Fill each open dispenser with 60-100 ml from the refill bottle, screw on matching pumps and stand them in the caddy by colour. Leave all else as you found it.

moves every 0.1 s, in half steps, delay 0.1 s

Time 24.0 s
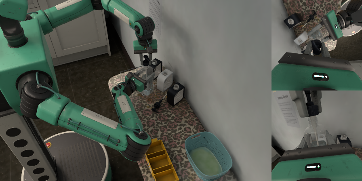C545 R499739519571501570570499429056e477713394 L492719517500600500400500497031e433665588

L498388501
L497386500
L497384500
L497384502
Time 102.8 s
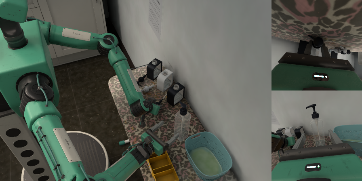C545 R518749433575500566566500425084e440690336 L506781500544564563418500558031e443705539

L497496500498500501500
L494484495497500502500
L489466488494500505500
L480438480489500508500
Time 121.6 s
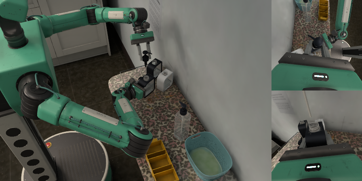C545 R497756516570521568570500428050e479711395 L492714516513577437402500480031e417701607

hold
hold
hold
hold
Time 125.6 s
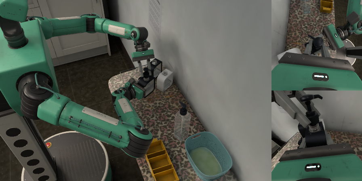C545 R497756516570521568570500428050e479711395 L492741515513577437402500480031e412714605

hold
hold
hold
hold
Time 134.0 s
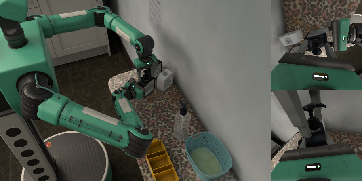C545 R497756516570521568570500428050e479711395 L491744516500600501407500463062e433692587

hold
hold
hold
hold
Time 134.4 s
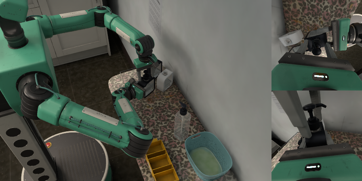C545 R497756516570521568570500428050e479711395 L491744516500600500407500463062e433692587

hold
hold
hold
hold
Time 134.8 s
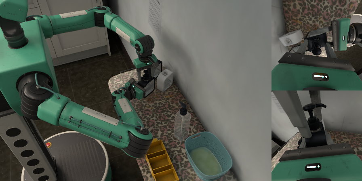C545 R497756516570521568570500428050e479711395 L491744516500600500407500463062e433692587

hold
hold
hold
hold
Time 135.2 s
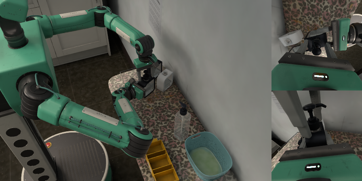C545 R497756516570521568570500428050e479711395 L491744516500600500407500463062e433692587

hold
hold
hold
L499498498500500500488
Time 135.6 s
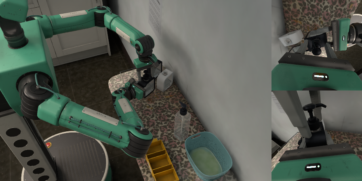C545 R497756516570521568570500428050e479711395 L491744516500600500407500463062e433692587

L499496498500500500460
L499496498500500500460
L497498500500500500465
L497498500
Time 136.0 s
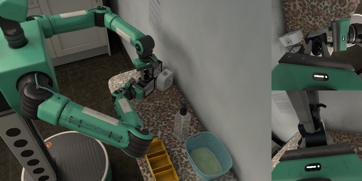C545 R497756516570520568570500428050e479711395 L492744515500600501407500463031e433692587

L497498500499508498500
L497498500499550498500
L497498500500594500500
L497498500500618500500
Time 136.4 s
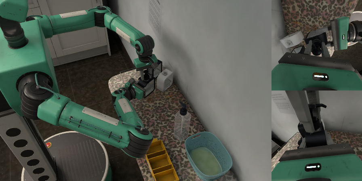C545 R497756516570520568570500428050e479711395 L491744515500600500401500486031e433691587

L499498498499622498500
L498498501499624498500
L498498501499624498500
L497498500499622498500
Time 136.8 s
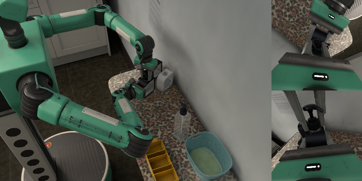C545 R497756516570520568570500428050e479711395 L492744515500600501419499559031e433690587

L499498498499622498500
L499498498499624498500
L499498498499624498500
L499498498499622498500
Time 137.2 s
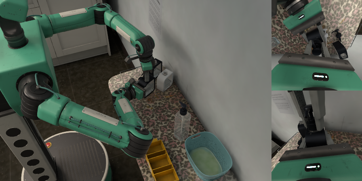C545 R497756516570520568570500428050e479711395 L491745515500600501495499600031e434688587

L499498498497622500500
L499498498497624500500
L499498498497624500500
L499498498497622500500
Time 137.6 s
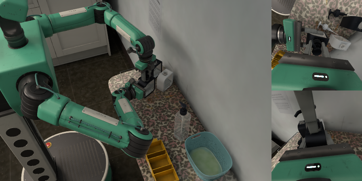C545 R497756516570521568570500428050e479711395 L492745515500600501581500558031e434686587

L498498497497622500500
L498498497497624500500
L498498497497624500500
L499498498497624500500
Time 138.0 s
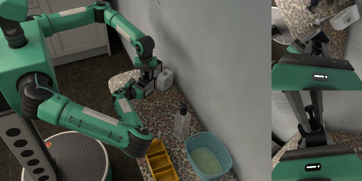C545 R497756516570521568570500428050e479711395 L492745515500600501596500473031e434685587

L497498500497624500500
L496498498497622500500
L496498498497622500500
L498498497500624500500
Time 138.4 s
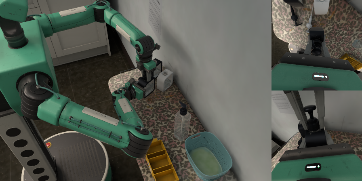C545 R497756516570521568570500428050e479711395 L492745515500600501550500413031e434684587

L499498498500616500540
L497498500498574501540
L496498501498528501540
L496498501500504500523
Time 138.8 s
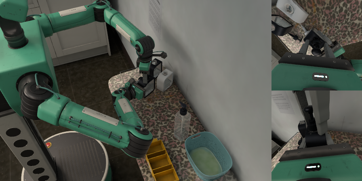C545 R497756516570521568570500428050e479711395 L492745515500600500475500403076e434684587

hold
hold
L498498501499492498500
L498498501499452498500
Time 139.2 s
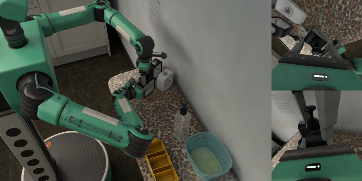C545 R497756516570521568570500428050e479711395 L491745515500600501475501403088e434684587

L498498501500408500500
L497498500500384500500
L497498500500380500500
L498498501500378500500
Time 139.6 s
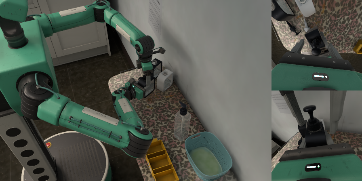C545 R497756516570521568570500428050e479711395 L492745515500600500529500404088e434684587

L498498501500380500500
L497498500500380500500
L497498500500380500500
L498498501500380500500
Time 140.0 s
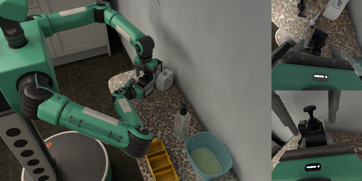C545 R497756516570521568570500428050e479711395 L492745515500600500592500461088e434685587

L498498501500380500500
L498498501500380500500
L497498500500378500500
L496498501500378500500
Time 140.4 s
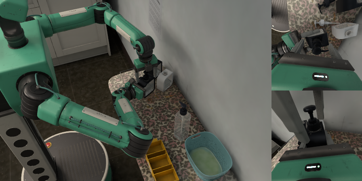C545 R497756516570521568570500428050e479711395 L492745515500600500584500555088e434687587

L496498501500380500500
L498498501500380500500
L498498501500380500476
L498498501502380499500
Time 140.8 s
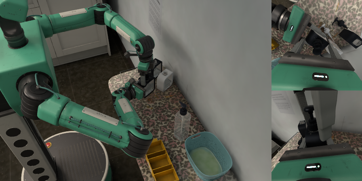C545 R497756516570521568570500428050e479711395 L492745515500600500522500598088e433689587

L497498500502388499500
L497498500500428500500
hold
L498498501500496500500
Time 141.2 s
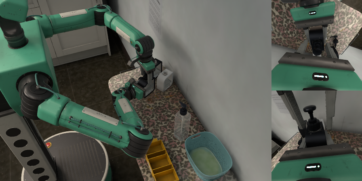C545 R497756516570521568570500428050e479711395 L492745515500600500451500587064e433690587

hold
hold
hold
hold
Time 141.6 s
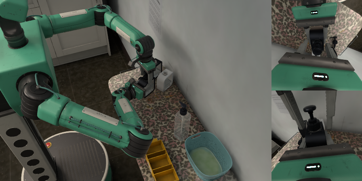C545 R497756516570521568570500428050e479711395 L492745515500600500449500586064e433690587

L497498500500500500460
L497498500500500500460
L496498501500500500460
L497498502500500500461
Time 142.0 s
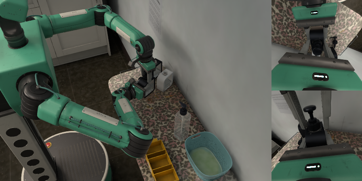C545 R497756516570521568570500428050e479711395 L492745515500600500449500586039e433690587

L497498500
hold
L499498498499510498500
L499498498499552498500
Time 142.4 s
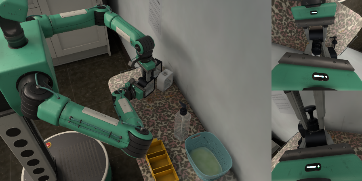C545 R497756516570521568570501428050e479711395 L492745515500600501449499586031e433690587

L497498500500594500500
L497500500500612500500
L499500498499616498500
L499498498499616498500
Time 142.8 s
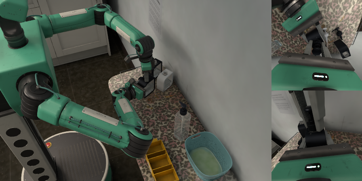C545 R497756516570520568570501428050e479711395 L491745515500600501502499600031e433689587

L499498498499616498500
L499498498499616498500
L499498498499618498500
L499498498499618498500
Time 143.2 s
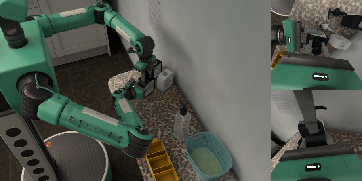C545 R497756516570520568570500428050e479711395 L492745515500600501582500557031e434687587

L499498498497616500500
L499500498497616500500
L499498498499616498500
L497498500499616498500
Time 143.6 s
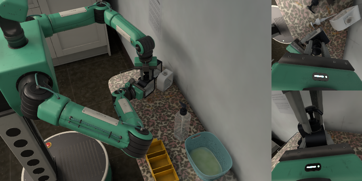C545 R497756516570521568570500428050e479711395 L492745515500600501597501477031e434686587

L497498500499618498500
L499498498497618500500
L499498498497616500500
L499498498499616498500
